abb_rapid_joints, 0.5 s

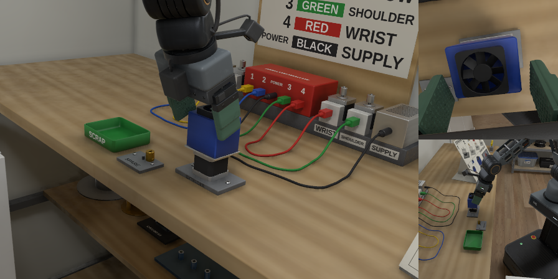R joints 11 23 102 -12 35 33, 561 -119 984, 31 -19 -93, -57 -82 -3, 80. Torso joints 486. Camera -60 -227 1193, 92 15 -36, 18 -98 7
MoveAbsJ [10.8,22.8,102.4,-12.4,35.5,33.1], vmax, fine, tool0;
g_MoveTo 80.0;
Set_torso [485.8];

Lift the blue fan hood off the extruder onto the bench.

MoveAbsJ [11.8,28.2,98.5,-12.4,33.7,32.4], vmax, fine, tool0;
g_MoveTo 79.4;
